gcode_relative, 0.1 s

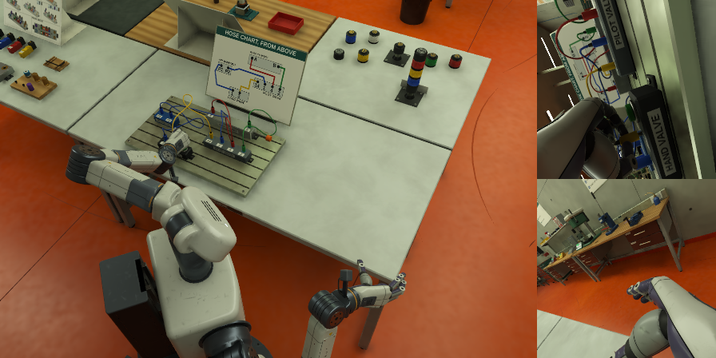R 520 -83 235, 58 72 -38, 76 -65 -6, 96, tips 15 -12 123, 21 106 124, 4 106 125, -13 107 122, -28 104 102. L 92 771 79, -20 89 -41, -97 -22 0, 0, tips 18 -36 106, 19 -57 107, 7 -45 63, -10 -44 56, -22 -42 51. Base. Camera 77 -557 1400, 18 60 -78, 94 -33 -4

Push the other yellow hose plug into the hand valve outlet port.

T2 G91 G1 X-0.5 Y0.2 Z-3.6 A-0.5 B-0.8 C0.0 S0.0
